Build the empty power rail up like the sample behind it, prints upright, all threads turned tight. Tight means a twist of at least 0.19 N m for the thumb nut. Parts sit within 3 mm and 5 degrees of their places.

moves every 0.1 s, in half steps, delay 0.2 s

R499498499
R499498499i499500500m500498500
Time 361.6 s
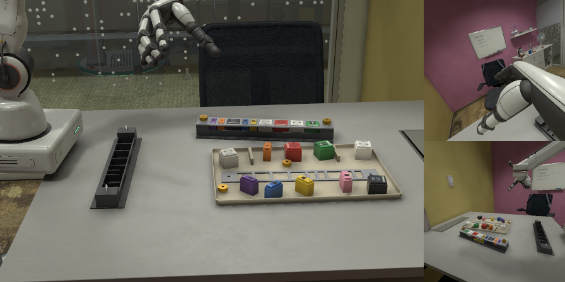C525 R483592573549552430429476433136t521485675i530648677m506649678r482650673l460647646e378530629

Ri497500500m500473498r500485502l500497502
Ri494500500m501437479r501441491l502469509
Ri493500499m502423446r502417458l509424494
Rm503446439r503431425l510414454
Rm502478458r502469435l506446436
Rl501487452
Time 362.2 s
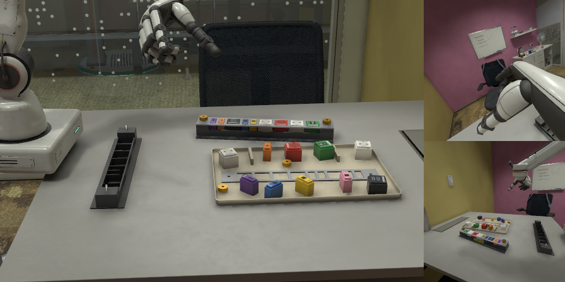C525 R483592573549552430429476433103t521484675i523645677m507572639r484572646l466587649e378530629

Rm500499491r501500492l499502479
Ri500501500m500500493r501500497l501502491
R494508497504502502500t500506501i500496500
R487522495513508502500t500511501i500490500l501500498
R478534493520512504500t500513501i500488500
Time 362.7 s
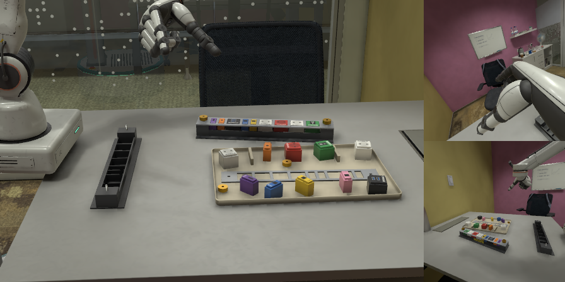C525 R483592573549552430429477433097t521484675i522643678m509562606r486557595l469555586e378530629

R470540495527516505500t500513500i500489500
R463546499535522506500t499512500i499488500
R459548506541526506500t500512500i500488500
R456548514545528505500t500513500i500489500
R458546522547530503500t500512500i500489500
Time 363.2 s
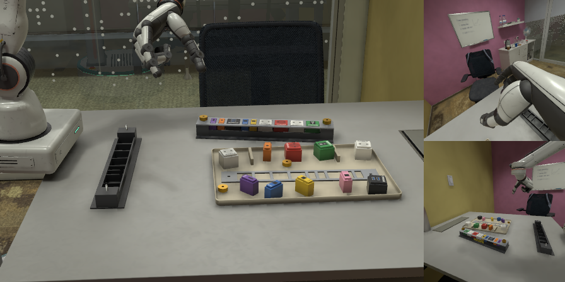C525 R475604573536570438420490441067t521505677i521624678m509562605r486557594l470555585e379531628

R462544533545532502500t500511500i500488500
R467544541544532500500t500510500i500495500
R473542547544532497500t500509500i500495500
R478542550543534496500t501508499i501489498m500500498r500501498l501500499
R485542555543536496500t500499500i500497500m500500501r499500500l501500500
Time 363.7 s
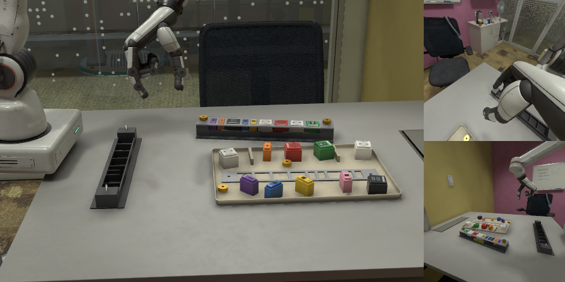C525 R464618583521591464406509467041t521523677i522609678m509562605r486557594l470555585e381531626

R494542558541536494500t500502500i500497500m500500501
R501542559540538493500t499499501i499504501r500500501
R511542558539538492500
R519542556537540490500
R525542553536540489500
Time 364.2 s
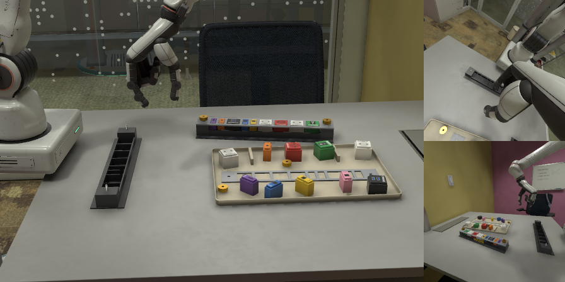C525 R463631600519598492402520507035t521527677i522605678m509562606r486557594l470555585e385532624

R532544546536542489500
R538544541534542487500
R545544534533542486500
R551546529530544486500
R556548519529544487500
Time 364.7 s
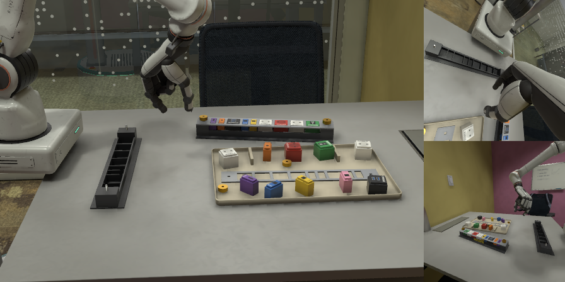C525 R473643615530595513416520551036t521526677i522606678m509562606r486557594l470555585e391534620

R561550509529546487500
R562552500527546485500
R561556492525544485500
R554554485522540488500
R543548482516534491500
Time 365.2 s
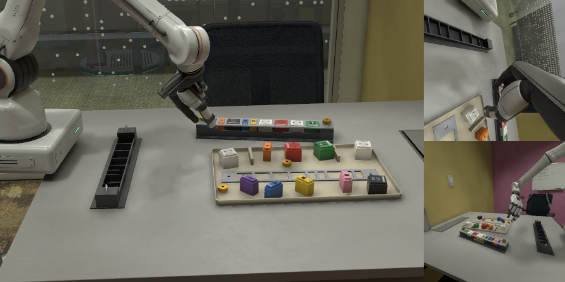C525 R491656619547586520448509585036t521526677i522606678m509562606r486557594l470555585e400539613

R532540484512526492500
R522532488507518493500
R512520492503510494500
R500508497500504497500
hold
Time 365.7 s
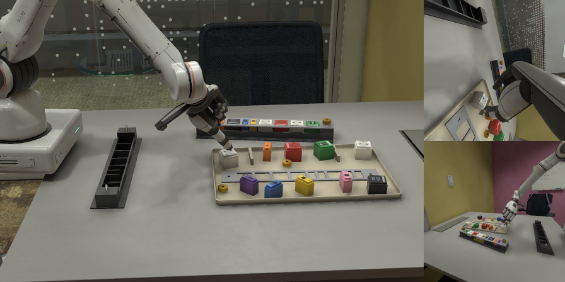C525 R502667615556581517471500596036t521526677i522606678m509562606r486557594l470555585e409545606

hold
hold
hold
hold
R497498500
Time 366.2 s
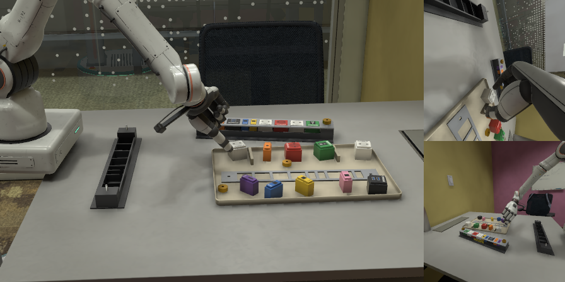C525 R502668614557581516472500596036t521526677i522606678m509562606r486557594l470555585e409545606

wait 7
R501480504501500499500t501503500i500499500
R505462512t500507499i500495499m500500499r500500499l500500499
R520462528t500503500i500498500m500501500r499500500l500501500
R535474544500498497500m500501500l500501500
R538502547m500500501r500500501l500500501
R533524538502498496500
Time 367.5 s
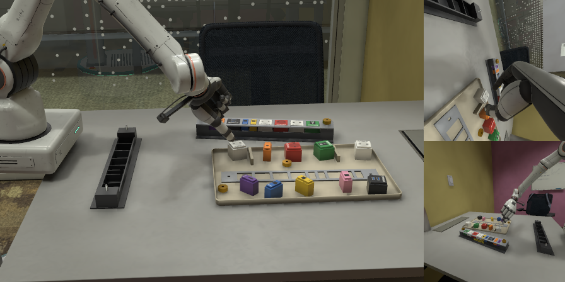C525 R506661619557580517472500596031t521531677i522603678m509562605r486557593l470556584e407543608

R518536522
R504532507l501500500
R497520500
R499506499
hold
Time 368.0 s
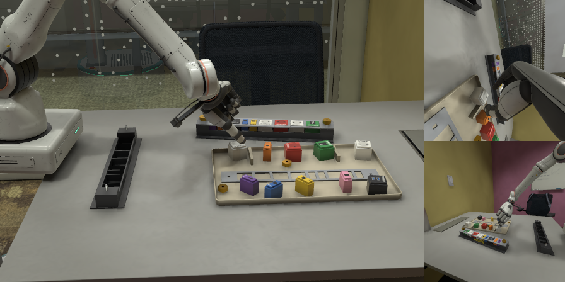C525 R512668626558579518471500596032t521530677i522604678m509562606r486557594l470556585e413547610

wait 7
R500510500
R500524500
R499530499499502501500
R499528499
R497520500
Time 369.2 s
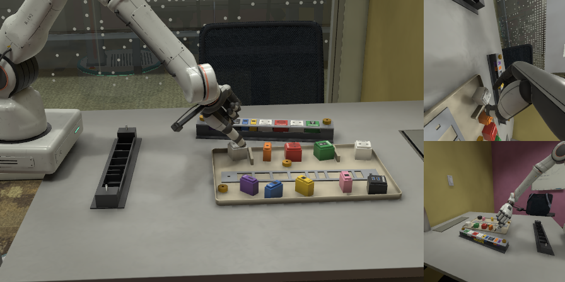C525 R512671625559579518470500596032t521530677i522604678m509562606r486557594l470556585e415549609

R497516500
R499508499
hold
hold
Rt500504500i499496500
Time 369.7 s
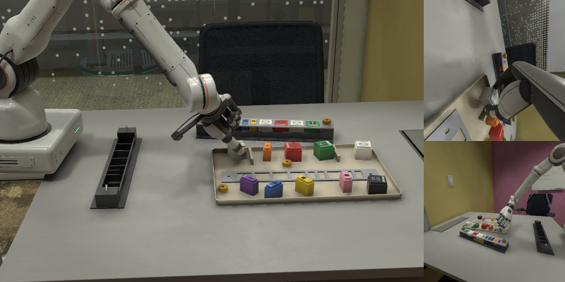C525 R512677625558579517471500596032t521530677i522604678m509562606r486557594l470556585e418551608

Rt500506500i499494500
R499498501t500506500i500494500
Rt500506500i500493500
Rt500505500i500493500
Rt500504499i500495499r500500499l500500499
Rt501510497i502489497m500500496r500501497l500500497
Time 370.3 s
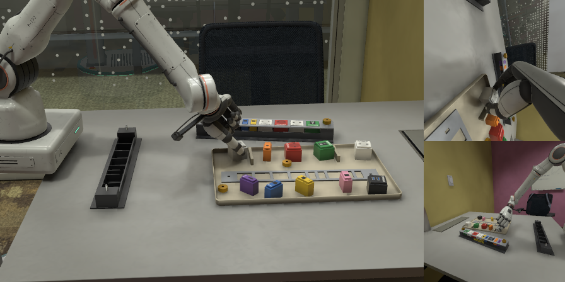C525 R512677625558579517471500596023t521536677i521599679m509562606r486557594l470556585e418551608

Rt501517495i502483495m500499495r500500496l501500496
Rt501519495i502483495r500500496l501501496
Ri502483496m500500495r500500496l501501496
Rt502519496m500500495r500500496l501501496
Rr500501496
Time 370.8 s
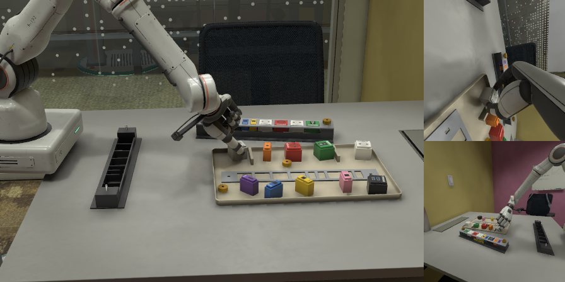C525 R512677625558579517471500596021t521537676i521596678m509561601r486557590l470556581e418551608

Rt502518496m500500496r500501496l500501497
R499494499m500500496r499501496l500501497
R499480499
R497462500i502481495m500501496r499501497l500501497
R497444500
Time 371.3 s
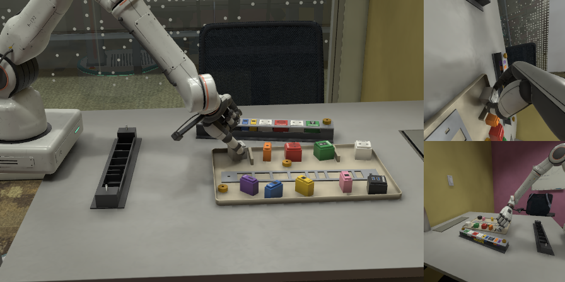C525 R512677625558579517471500596020t521538677i522597678m509561594r486558584l470558576e418551608

R492432500500498500500
R466434493500488500500m500502498r500502498l500501499
R437446485500476500500
R416468480501466501500
R405486479501460501500
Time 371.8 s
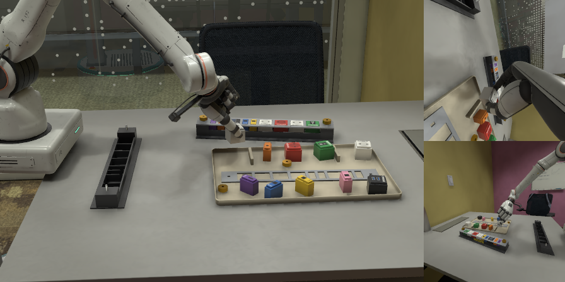C525 R509662625558579519468501595021t522537677i521597678m509563590r486559580l469559573e410544610

R402496476500454503500
R399500476500450503500
R400502478500448503500
R403504478498446504500
R403502478498444504500
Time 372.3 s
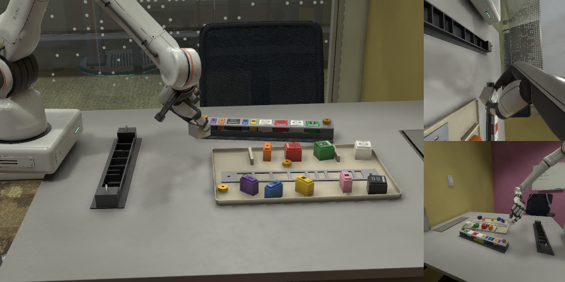C525 R483657620548579539435501576022t522537677i521597678m509564589r486560580l469560572e403541608

R405502479498446504500
R400502481498448504500
R402504482498450504500t500518496r500501499
R407506482498456504500
R411510484498460504500
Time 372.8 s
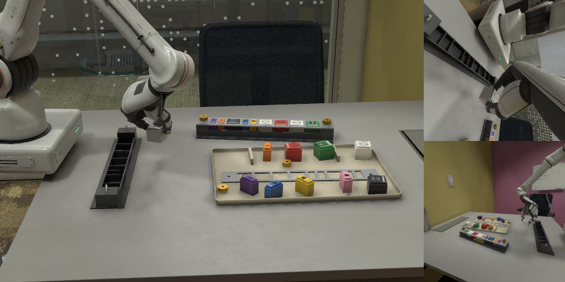C525 R455658615524579556407502536022t522537677i521597678m509564589r486560580l469560572e400539608

R425516487498468504500
R442522491498476504500
R463524493500486503500
R480524496500492503500
R492516500
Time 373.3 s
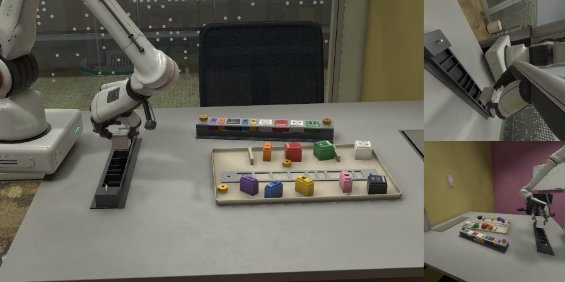C525 R433661612504580560400502505022t521537677i521597678m509564589r486561579l469560572e396537610

R499504501499498501500
hold
R497500500
R497500500
hold
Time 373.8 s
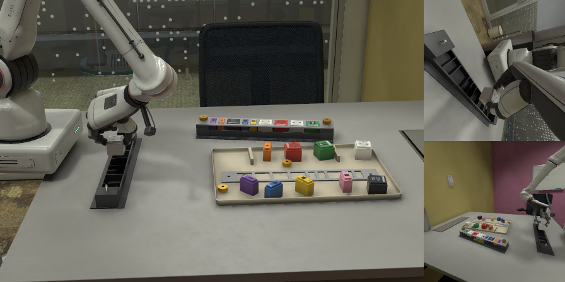C525 R431664611501580560400501501022t521537677i521597678m509564589r486561579l469560572e397538610

hold
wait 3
R501502501
R506508503501500501500
R503520503
R500530500
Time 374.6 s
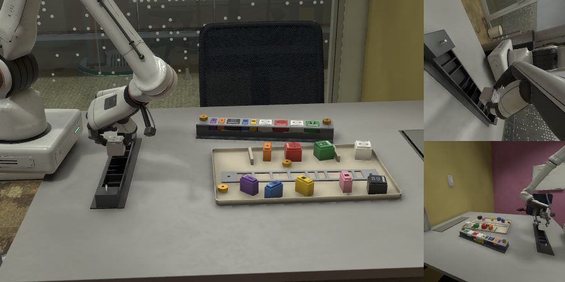C525 R431665611501580560400500501022t521537677i521597678m509564589r486561579l469560572e397538610

R500528500
R500520500
R499514501
R497512500
R499506499
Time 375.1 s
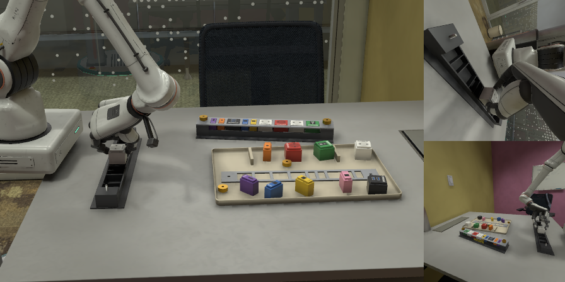C525 R431672612500579561400499501022t521537677i521597678m509564589r486561579l469560572e403541607

hold
hold
hold
R499508501
R499516501
R499518499
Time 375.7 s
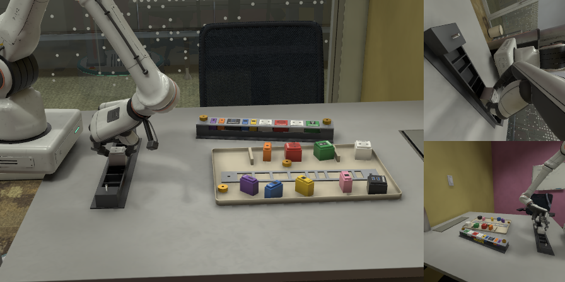C525 R431673612501579561400500501022t520537677i521597678m509564589r486561579l469560572e403541607

R499514499t501514497i502486497
R500508500t500505499i501495499
Rt500499500i500501500
Ri500501500
Rt500498500i500501500
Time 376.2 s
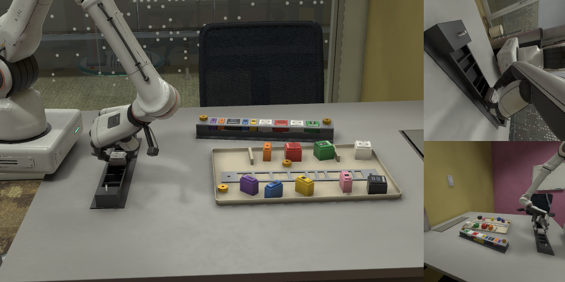C525 R431677612500579561400500501022t520537677i521597678m509564589r486561579l469560572e406543606

Rt500498500i500502500
Rt500493500i500505500m500499503r500499502l500499502
Rt501494500m500499508l500500504
Rt501496500i501502500m500499508r500497509l500498505
Rm500500509r500498506l501497508
Rm500500508r500496506l501498505
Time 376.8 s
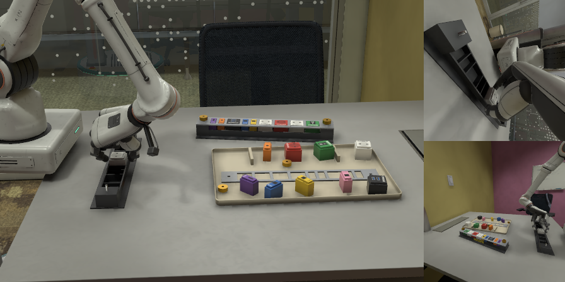C525 R431677612501579561400500501032t521530677i521604678m509563594r486560581l468559575e406543606

Rm500499507r500498505
Rl501500502
Rl501500502
Rr500501502l500500502
R497498500m500500501r500501502l500499502
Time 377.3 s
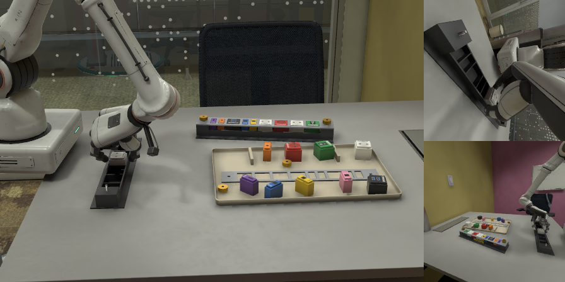C525 R431677612501579561400500501032t521529677i522604678m509562605r486556591l470556582e406543606

R497490500
R499482501l501499501
R500476500
R500476500
R499484501
hold
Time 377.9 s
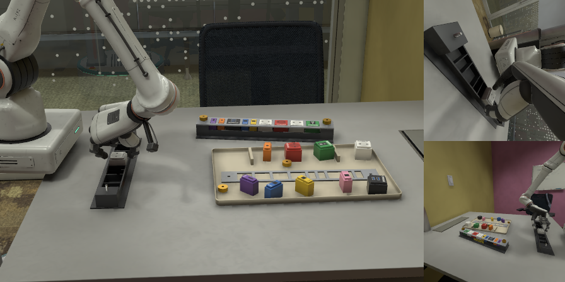C525 R431674612501580561400500501032t521529677i522604678m509561605r486557593l470555584e404542607

hold
hold
R499498499
hold
R500488500e500490500
R500474500e500474500
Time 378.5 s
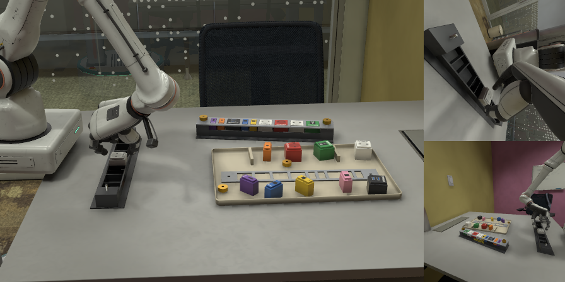C525 R431672612501579561400500501032t521529677i522604678m509561605r486557593l470555584e403541607

R499460499e499462501
R497450500e494456503
R499450501e494456503
R499458501e500460500
R500468500e506464497
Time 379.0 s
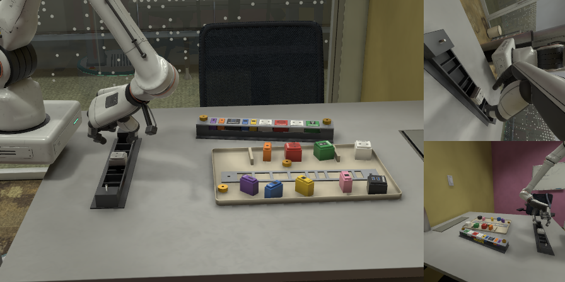C525 R431662612501580561400500501032t521529677i522604678m509561605r486557593l470555584e402533608

R500480500e509472495
hold
hold
hold
hold
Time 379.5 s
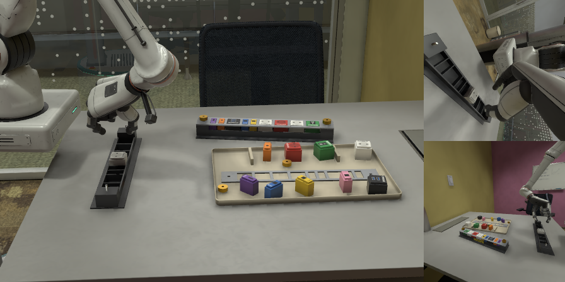C525 R431657612501579561400500501032t521529677i522604678m509561605r486557593l470555584e403525607

R497498500
B502495503
B506484512
B511469523
B515457532
B518450536
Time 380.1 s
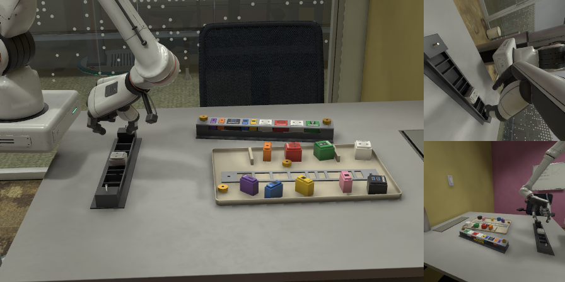C525 R432656611500580560400500500032t521529677i522604678m509561605r486557593l470555584e404525605

B519450537
B517455534
B513464528
B508478517
hold
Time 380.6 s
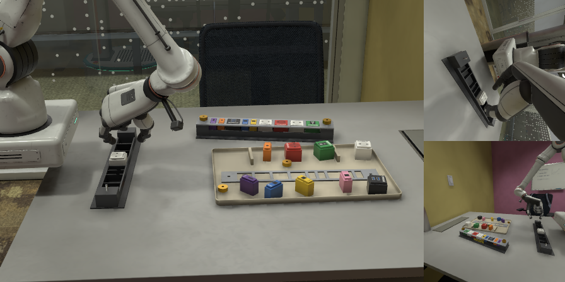C525 R442656595492579560401500487032t521529677i522604678m509561605r486557593l470555584e414525587

hold
hold
hold
hold
hold
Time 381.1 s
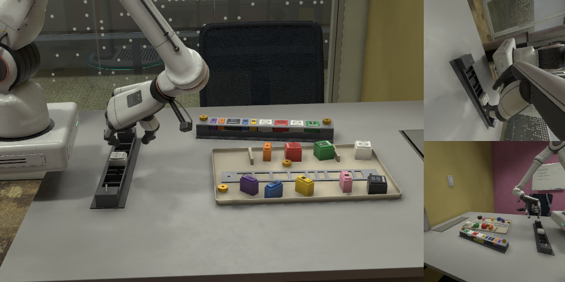C525 R444656593490579560401500484032t521529677i522604678m509561605r486557593l470555584e417525584

hold
hold
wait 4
R501500501
R515500502503496494500t501498500i500502500
R535500503508494488500
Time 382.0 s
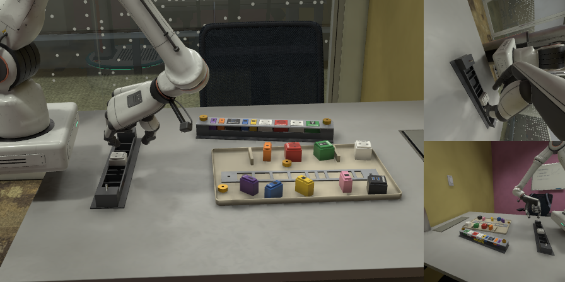C525 R444656593490579560401500484032t521529677i522604678m509561605r486557593l470555584e417525583

R555502503511490479500t500498500i500502500
R569502504511486474500
R585502500513480467500
R598502497513474461500
R604502491510470458500
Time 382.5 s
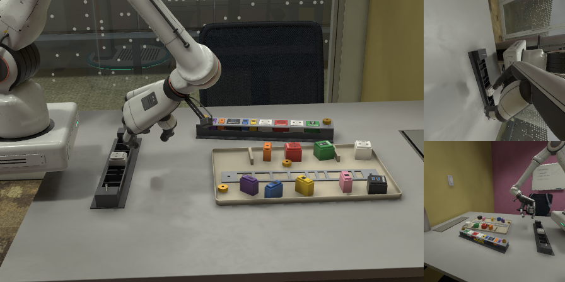C525 R458657594497575566405517475035t521527677i522606678m509562605r486557593l470555584e419527583

R602502490509468456500
R600500487507466455500
R594500487506464456500
R588498486503462459500
R580500486500460462500
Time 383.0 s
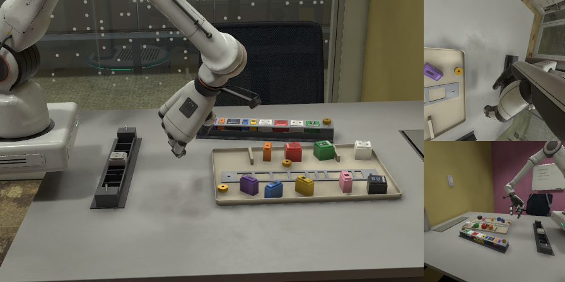C525 R486658591502568573430553452035t521527677i522606678m509562605r486557593l470555584e424530583

R571500486499458463500
R563498488498456466500
R554498488496454469500
R549496488495452472500
R539492489495450474500
